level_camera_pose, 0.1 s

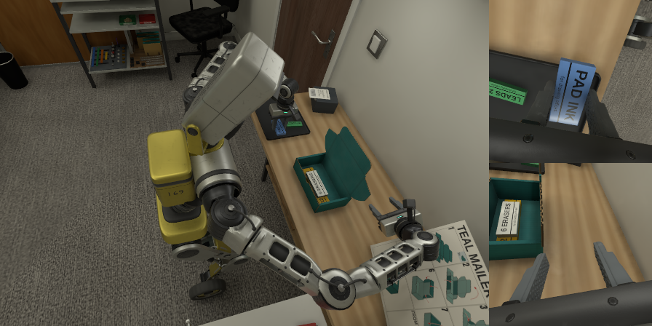R 517 766 407, -1 53 85, 91 -35 23, 60. L 213 844 822, 0 100 0, -97 0 -25, 39. Base. Camera 919, 6 81 59, 100 -7 0
R629692352499553585591465523060 L553711455500600500403500475039 B500500500

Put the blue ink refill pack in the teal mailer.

L560707446500600500403500474029
